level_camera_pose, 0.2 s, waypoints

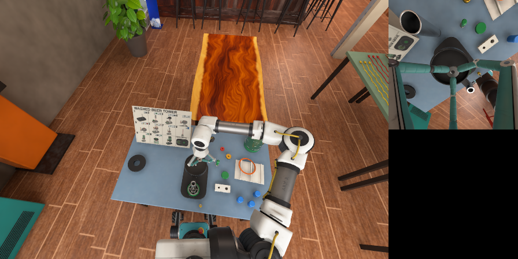R 30 891 336, 0 100 1, 20 1 -98, 22, tips 0 -17 167, 15 8 168, -16 9 167. Base. Camera 1115, 0 85 53, 100 0 0
R508723334500600501520501402022t500500500i500500500m500500500 B500500500

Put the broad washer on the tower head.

R503726333500600501520501402007t500502500i496498498m503499499
